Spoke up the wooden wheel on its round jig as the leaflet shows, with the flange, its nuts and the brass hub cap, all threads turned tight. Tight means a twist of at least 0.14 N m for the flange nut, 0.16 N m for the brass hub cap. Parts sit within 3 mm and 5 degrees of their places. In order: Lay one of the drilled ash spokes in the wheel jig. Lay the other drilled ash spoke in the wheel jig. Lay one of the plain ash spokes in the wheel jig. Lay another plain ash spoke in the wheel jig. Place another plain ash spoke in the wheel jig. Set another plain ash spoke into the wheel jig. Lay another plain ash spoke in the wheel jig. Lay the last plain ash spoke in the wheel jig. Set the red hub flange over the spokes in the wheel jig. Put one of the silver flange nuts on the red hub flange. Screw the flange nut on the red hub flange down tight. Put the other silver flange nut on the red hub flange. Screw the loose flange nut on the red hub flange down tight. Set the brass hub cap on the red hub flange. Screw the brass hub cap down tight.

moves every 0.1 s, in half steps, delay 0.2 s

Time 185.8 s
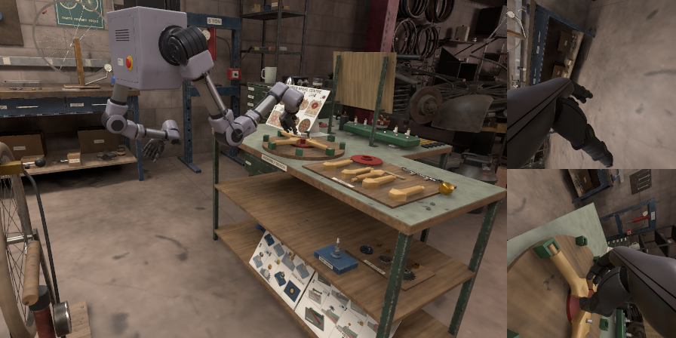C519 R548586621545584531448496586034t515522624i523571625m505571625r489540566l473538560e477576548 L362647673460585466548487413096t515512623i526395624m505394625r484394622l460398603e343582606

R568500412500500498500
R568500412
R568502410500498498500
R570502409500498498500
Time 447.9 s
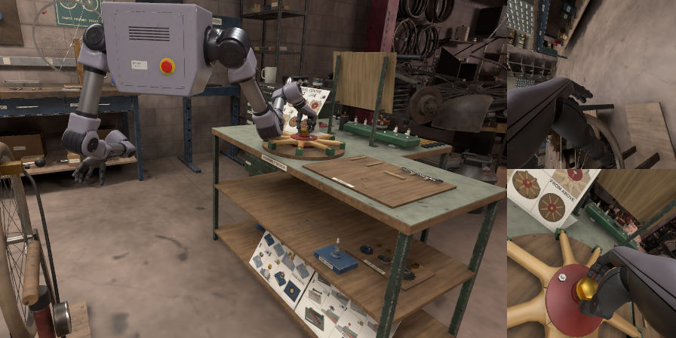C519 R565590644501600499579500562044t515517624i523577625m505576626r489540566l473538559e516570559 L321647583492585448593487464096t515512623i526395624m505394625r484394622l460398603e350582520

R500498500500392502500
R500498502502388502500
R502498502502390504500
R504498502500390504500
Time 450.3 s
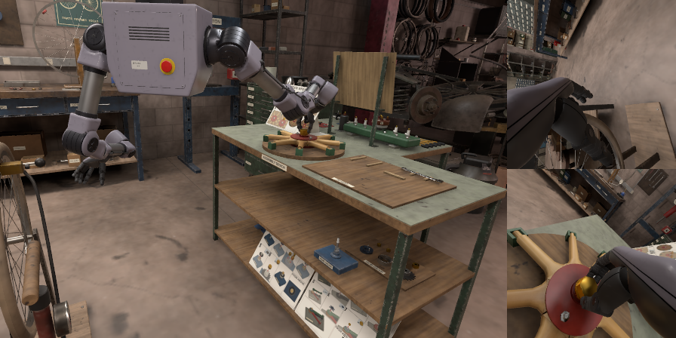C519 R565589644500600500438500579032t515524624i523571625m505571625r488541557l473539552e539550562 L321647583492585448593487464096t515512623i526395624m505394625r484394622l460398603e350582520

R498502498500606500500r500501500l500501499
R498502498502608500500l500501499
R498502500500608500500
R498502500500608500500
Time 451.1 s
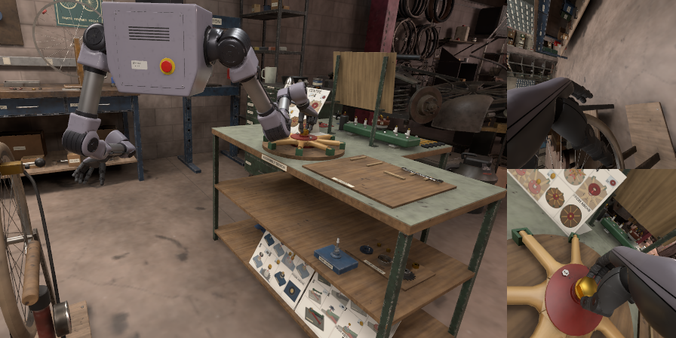C519 R565590643500600501574500567031t514524624i523570625m505571625r488543556l472540551e522570553 L321647583492585448593487464096t515512623i526395624m505394625r484394622l460398603e350582520

R498502504498600500500
R498500504498584498500
R498500504500570500500
R500500502500560500500
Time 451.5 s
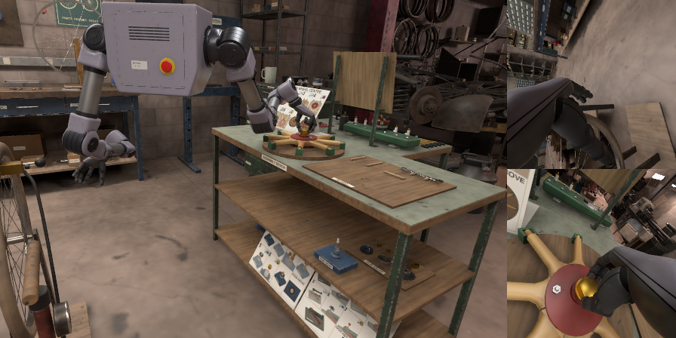C519 R564590643500600500600500501031t514524624i523570625m505571625r488543556l472540551e510567569 L321647583491585448593488464096t515512623i526395624m505394625r484394622l460398603e350582520

R500500502500560500500
R500500504500558500500
R500500502500556500500
R500500502500550500500
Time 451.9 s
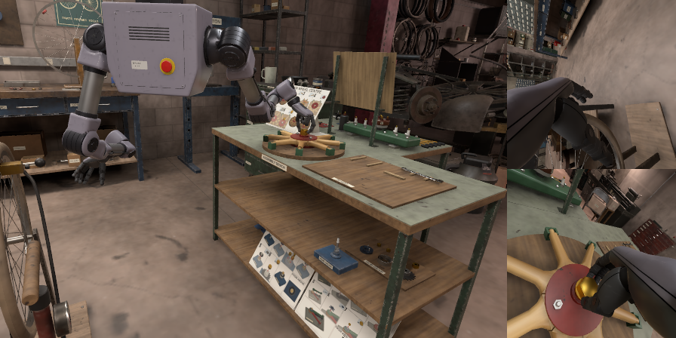C519 R564590644500600500591500459031t513524624i523570625m505571625r488543556l472540551e507559580 L321647583492585448593487464096t515512623i526395624m505394625r484394622l460398603e350582520

R500500502500540500500t507531489m500482493
R500500500500522500500
hold
hold
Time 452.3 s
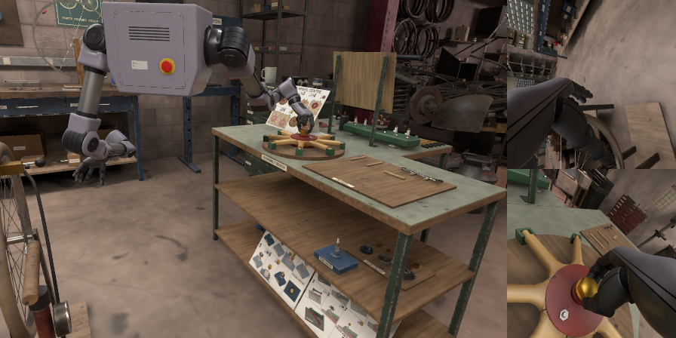C519 R564590644501600500574499432031t512525624i523570625m505571626r488543556l472540551e507549588 L321647583492585448593487464096t515512623i526395624m505394625r484394622l460398603e350582520

Rt508528491i499487497m500483493
Rt504513497i500494499m500492498
Rt499500500i500501500m500501500
Rt500499500
hold
Rt501500500i500501500m500502500
Rt500499500i500502500m500503500
Rt501494500i501506500m500506500r500499501l500499501
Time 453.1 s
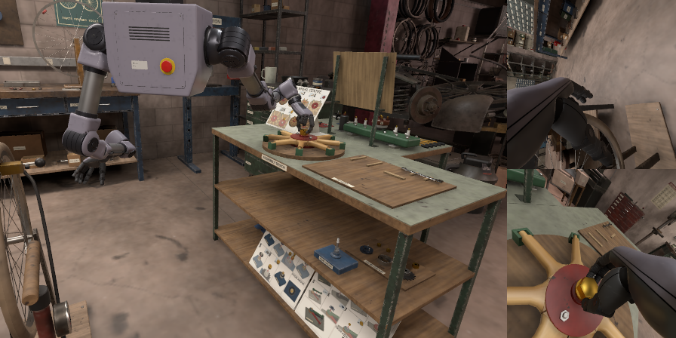C519 R564590644501600500573499431035t512522624i523572625m505572626r488543556l472540551e508548589 L321647583492585448593487464096t515512623i526395624m505394625r484394622l460398603e350582520

Rt502493500m500504500r500499505l500499504
Rt503495500i500503500m500502500l501497505
Rt502499500r500499505l501498506
Ri500498500r500499505l500499505
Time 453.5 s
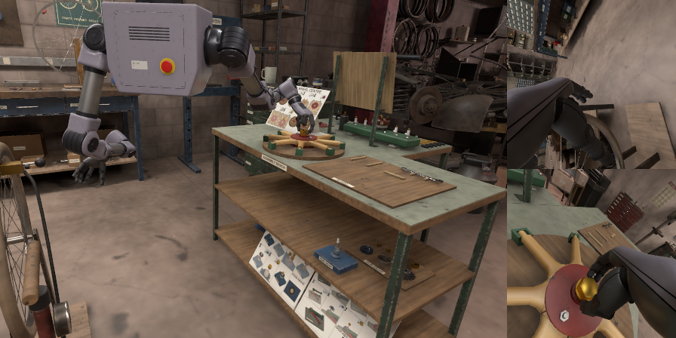C519 R564590644501600500573499431046t513517624i523578625m505577626r488542559l473539553e508548589 L321647583492585448593487464096t515512623i526395624m505394625r484394622l460398603e350582520

R500500500500498500500i500499500r500499505
R500502502500470502500l500500502
R502502502500430502500l500500501
R502502498500402500500
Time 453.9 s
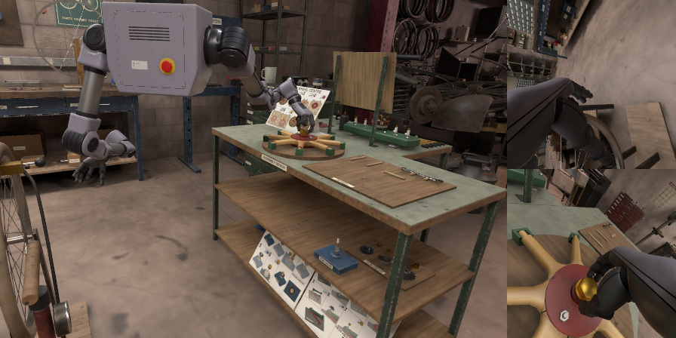C519 R564590644500600500574500433045t514517624i523576625m505577626r489541565l473538559e508548589 L321647583492585448593487464096t515512623i526395624m505394625r484394622l460398603e350582520

R500502496500396500500
R500500498500394500500
R502498502502396500500
R502498502502394500500
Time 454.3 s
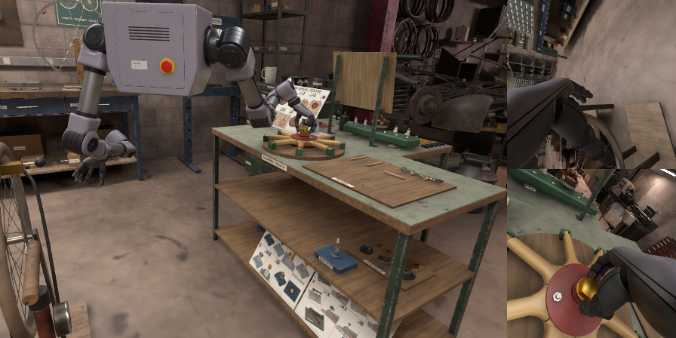C519 R564590644500600499600500494045t514517624i523577625m505577626r489541566l473538559e508563575 L321647583492585448593487464096t515512623i526395624m505394625r484394622l460398603e350582520

R502500500502394500500
R502500500500394502500
R502500500500394502500
R502498500502394502500
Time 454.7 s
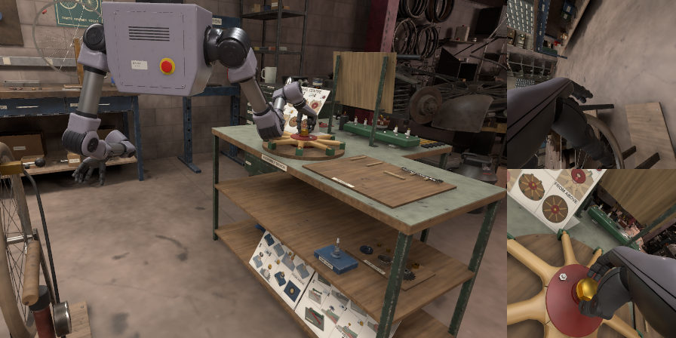C519 R565590644501600499577500564045t514517624i523577625m505577626r489541566l473538559e517570558 L321647583492585448593487464096t515512623i526395624m505394625r484394622l460398603e350582520

R502498500502394504500
R502498500500394504500
R502498502500394504500
R502498502500394504500
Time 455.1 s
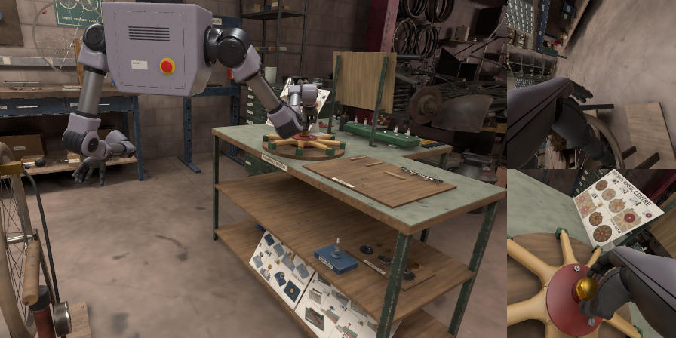C519 R565590644501600499512501599045t514517624i523577625m505577626r489541566l473538559e533565547 L321647583492585448593487464096t515512623i526395624m505394625r484394622l460398603e350582520

R502498502500394502500m500499499
R502498502500398502500t501504500i500496500m500495499
R502498502500406502500t501505500m500495500
R498498502500422502500i500496500
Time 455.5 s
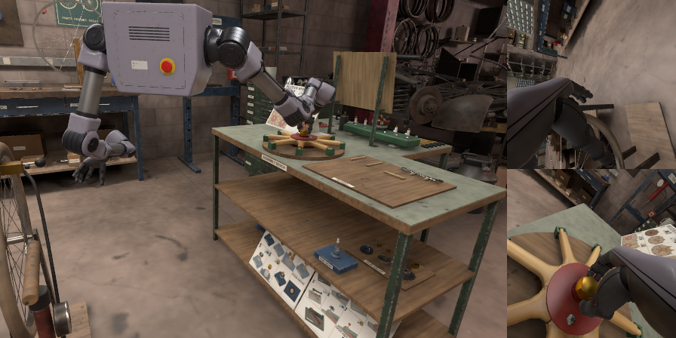C519 R565590644502600500441501581045t514517624i523576625m505576625r489541566l473538559e540554556 L322647583492585448593487464096t515512623i526395624m505394625r484394622l460398603e350582520

R496496500498456502500t500504500i500501500m500496500
Rt500503500i500502500m500495500
Rt500503500m500495500
Rt500499500i500499500m500499500
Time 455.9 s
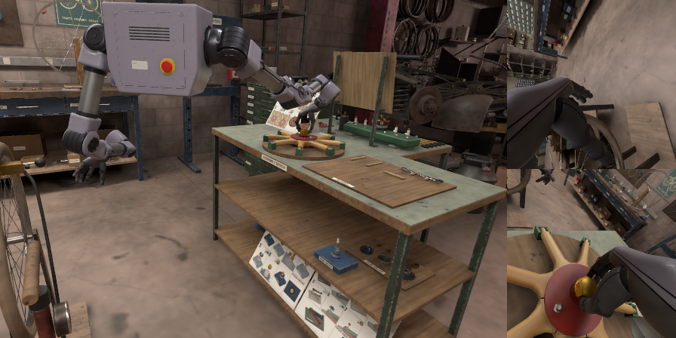C519 R565590644500600501412500547036t515522624i523574625m505571625r489541566l473538559e537541574 L321647583492585448593487464096t515512623i526395624m505394625r484394622l460398603e350582520

Rt501511498i499493499m500494498r500500499l500500499
Rt502524493i499487497m500489495r500500497l500500497
Rt503533488i499484496m500484493
Rm500483493r500500497
Rt504531489i499486497m500481493r500500497l500500498
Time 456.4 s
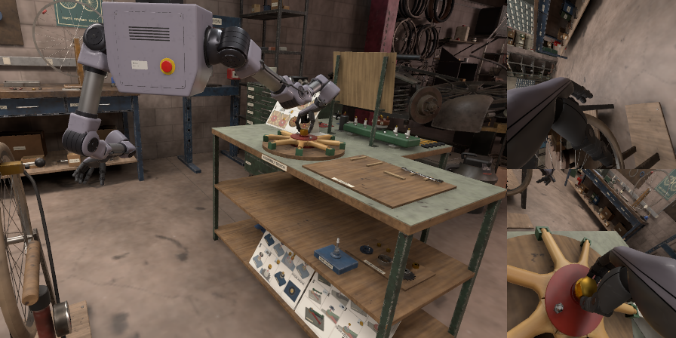C519 R565590644500600500412500548032t515524624i523571625m505571626r489541565l473538558e537541574 L321647583492585448593487464096t515512623i526395624m505394625r484394622l460398603e350582520

Rm500480492l500500498
R500502498500510500500r500500497l500500498
R500502498500532500500t504528491i499487497m500482493r500501497l500501498
R500502498500550500500t505531488i499486496m500481492l500501498
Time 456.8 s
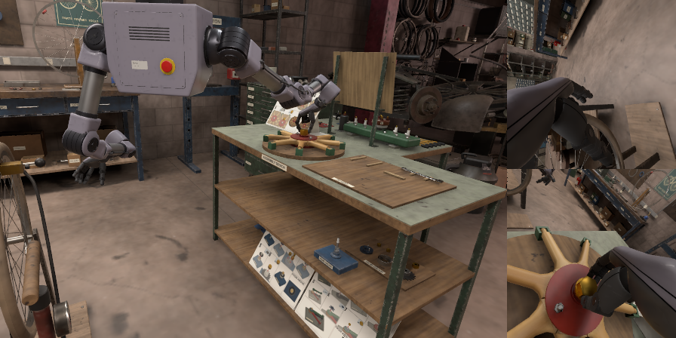C519 R565590644500600500412500548031t514525624i523570625m505571626r489541561l473538555e537541574 L322647583492585448593487464096t515512623i526395624m505394625r484394622l460398603e350582520

R500502498500558500500r500501497l500501498
R502502500500554500500t509531489m500480492l500501498
R502502500500540500500i499487497r500501498
R502500500500528498500
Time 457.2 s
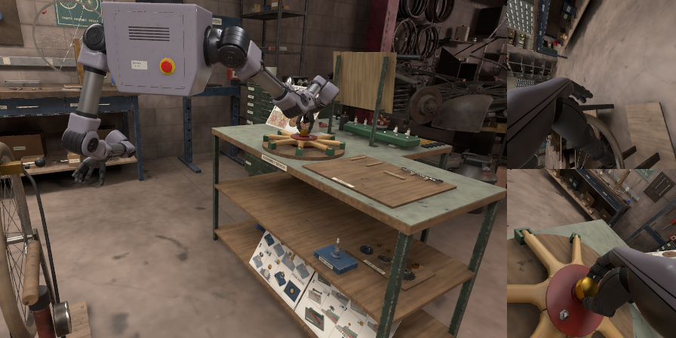C519 R565590644500600500429500571030t510526623i523570625m505571626r488542558l473538553e539549563 L321647583492585448593487464096t515512623i526395624m505394625r484394622l460398603e350582520

R500500500500500500500t512531489l500501499
R500500500
Rt514531488i499486496
hold
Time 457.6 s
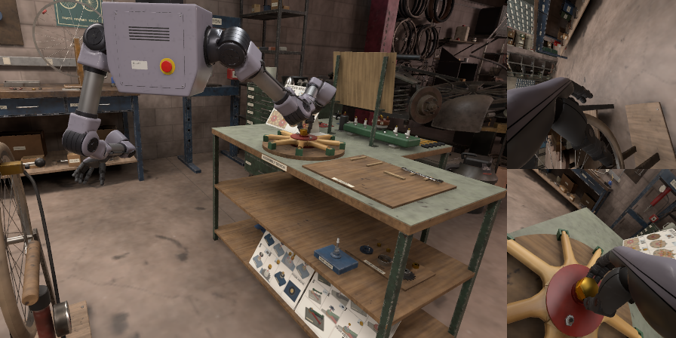C519 R565590644500600500442500581030t509526623i523570625m505571626r488543556l472539551e540552558 L321647583492585448593487464096t515512623i526395624m505394625r484394622l460398603e350582520

hold
R500500500500500500500
hold
hold
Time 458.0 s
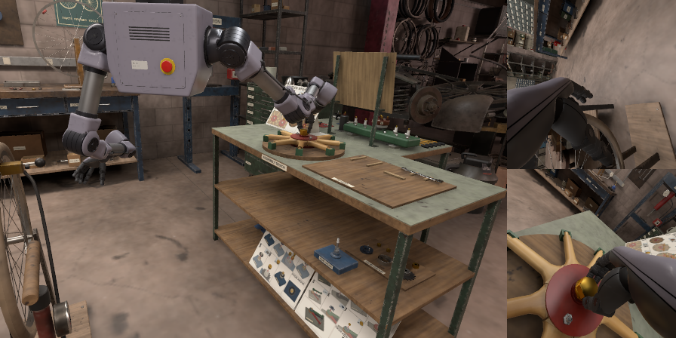C519 R565590644500600500440500580030t511526624i523570625m505571626r488543556l472540551e540552558 L322647583492585448593487464096t515512623i526395624m505394625r484394622l460398603e350582520

Rt513531488
hold
R500500500500500500500
hold
hold
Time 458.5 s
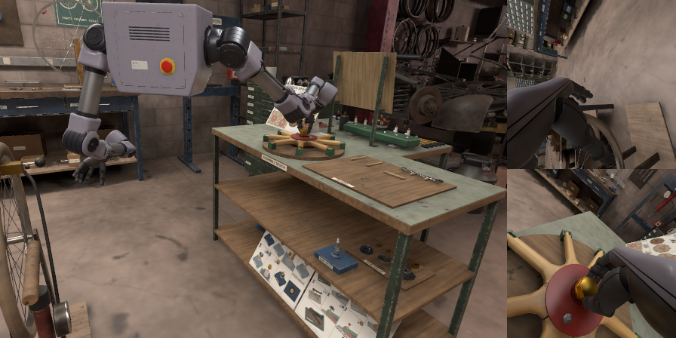C519 R565590644500600500439499579030t512526624i523570625m505571626r488543556l472540551e540552559 L322647583492585448593487464096t515512623i526395624m505394625r484394622l460398603e350582520

Rt514532488
Rt509520494i499491498m500488495
R498500498500506500500t501503500i500498500m500498500
Rt500499500i500501500m500501500
hold
Rt501500500i500501500m500502500
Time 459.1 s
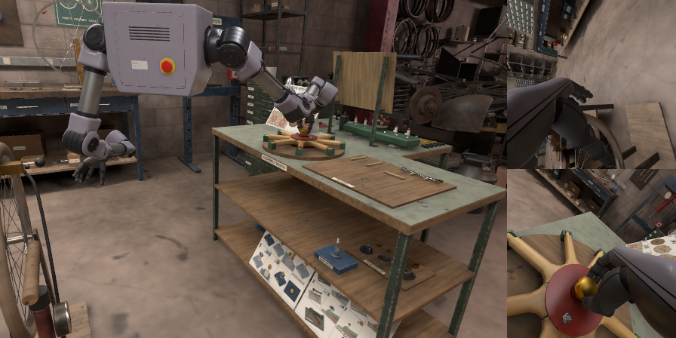C519 R565590644499600501438499579031t512525624i523571625m505570626r488543556l472540551e540551559 L322647583492585448593487464096t515512623i526395624m505394625r484394622l460398603e350582520

Rt501500500i500501500m500502500
Rt501497500i500504500m500504500
Rt502491500i501508500m500507500r500499504l500499503
Rt504487500i501510500m500508499r500499505l500499504
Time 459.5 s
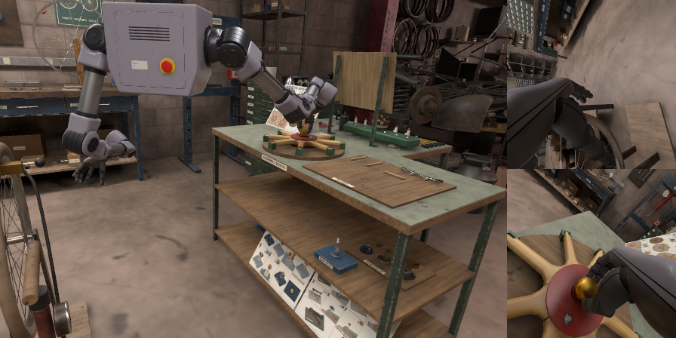C519 R565590644499600500440499580035t511523624i523573625m505573626r488543556l472540551e540552558 L321647583492585448593487464096t515512623i526395624m505394625r484394622l460398603e350582520

Rt503492500i501506500m500505499r500499506l500499504
Rt501497500i500502500r500499505l500499505
Rt500501500i500499500r500499505l500499504
R500492500i500498500l500499504
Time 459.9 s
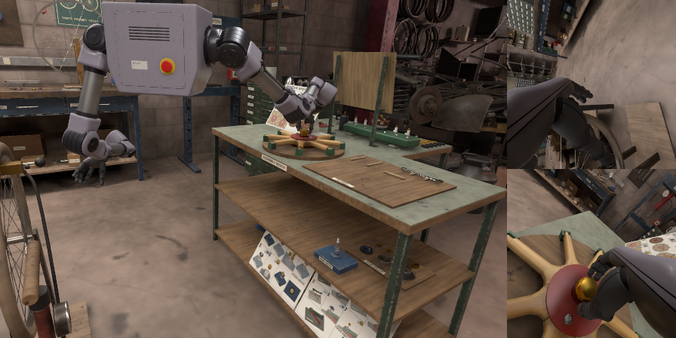C519 R565590644499600501440499580055t515512624i524582625m505580625r488541561l473539555e540552558 L321647583492585448593487464096t515512623i526395624m505394625r484394622l460398603e350582520

R498474500500502500500
R497462494504508500500t500497500i500502500m500503500
R492466481512518499500t500495500i500505500m500505500
R484478468518526498500
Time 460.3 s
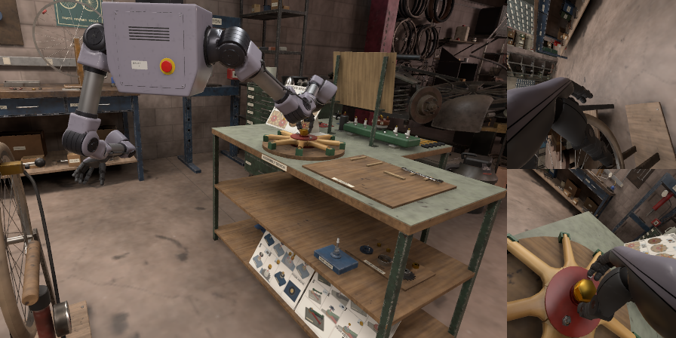C519 R565586644499600501441499581053t515513624i524580625m505580625r489540565l473538559e541552558 L321647583492585448593487464096t515512623i526395624m505394625r484394622l460398603e350582520

R478484462522530497500
R476484467522532497500
R478484470522532496500
R478486470524532495500
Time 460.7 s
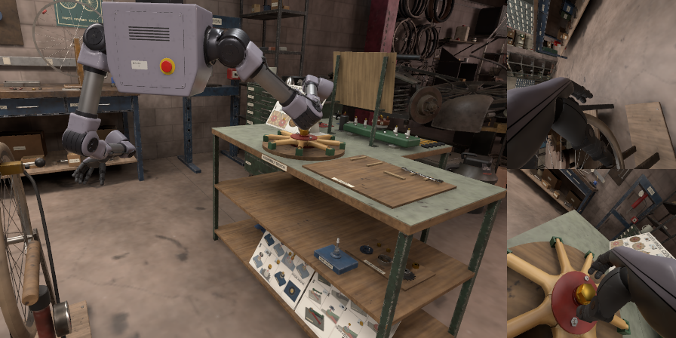C519 R561581638503599513457490589062t515508624i524585625m505585625r489540566l473538559e548553539 L321647583492585448593487464096t515512623i526395624m505394625r484394622l460398603e350582520

R478486468523530493500
R476486469521530492500
R476484470519530492500
R477486474519528492500
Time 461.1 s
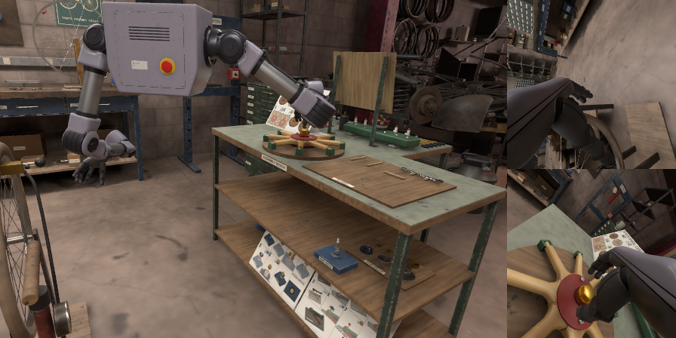C519 R557578632513596526477477594062t515508624i524585625m505585625r489540566l473538559e554547518 L321647583492585448593487464096t515512623i526395624m505394625r484394622l460398603e350582520

R484490480513520492500
R490494485507514495500
hold
R502498498
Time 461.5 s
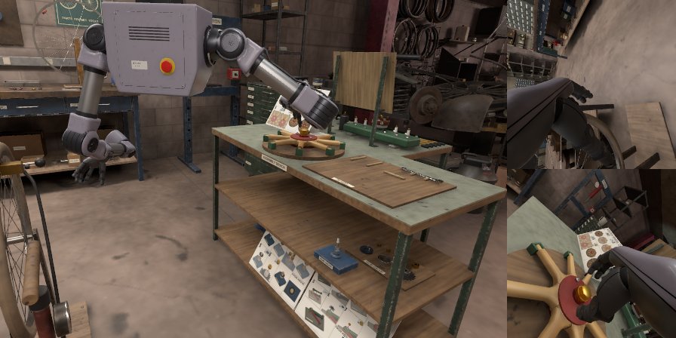C519 R553575628523591534491467594062t515508624i524585625m505585625r489540566l473538559e553546508 L321647583492585448593487464096t515512623i526395624m505394625r484394622l460398603e350582520

hold
R500500498502500500500
hold
R500500500
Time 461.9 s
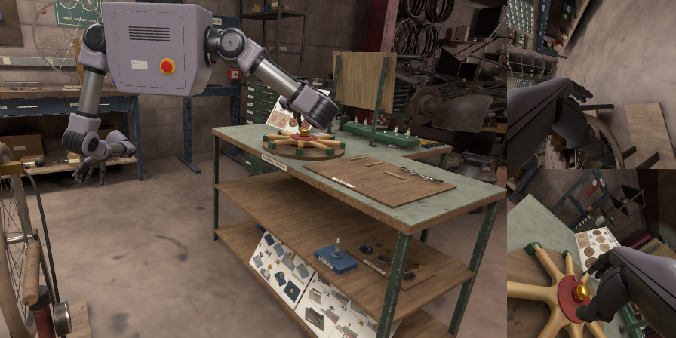C519 R553575627524591534493467594062t515508624i524585625m505585625r489540566l473538559e553546507 L321647583492585448593487464096t515512623i526395624m505394625r484394622l460398603e350582520

hold
hold
hold
hold
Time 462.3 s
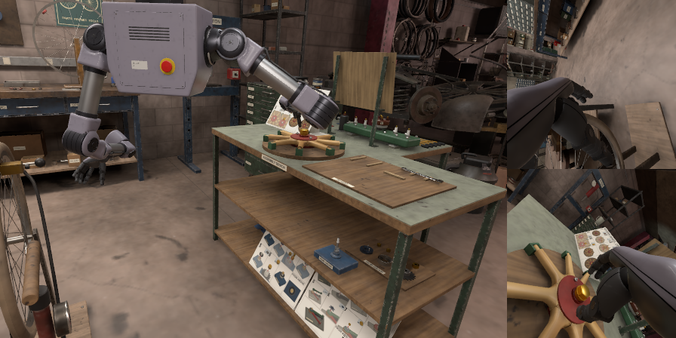C519 R553575627524591535493466594062t515508624i524585625m505585625r489540566l473538559e553545507 L321647583492585448593487464096t515512623i526395624m505394625r484394622l460398603e350582520

hold
hold
hold
hold
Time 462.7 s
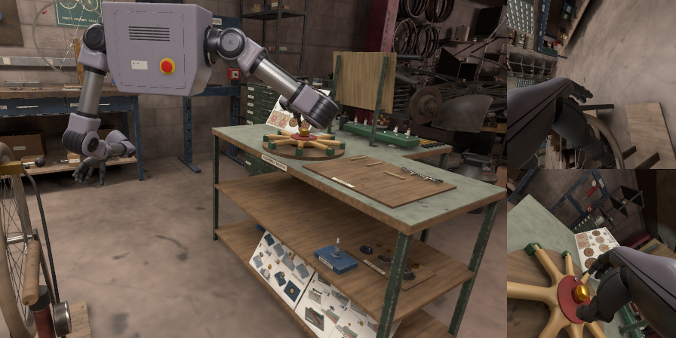C519 R553575627524591535493466594062t515508624i524585625m505585625r489540566l473538559e553545507 L321647583492585448593487464096t515512623i526395624m505394625r484394622l460398603e350582520

hold
hold
hold
hold
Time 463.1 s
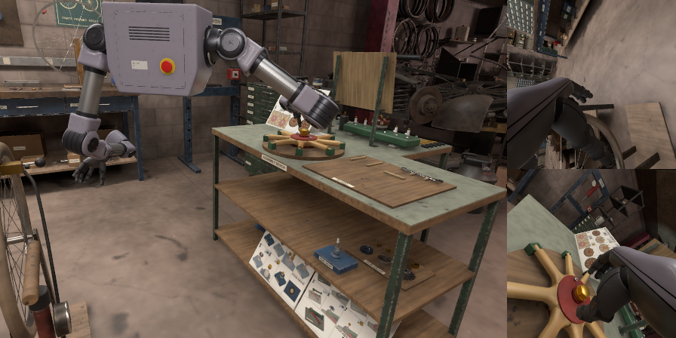C519 R553575627524591535493466594062t515508624i524585625m505585625r489540566l473538559e553545507 L321647583492585448593487464096t515512623i526395624m505394625r484394622l460398603e350582520

done
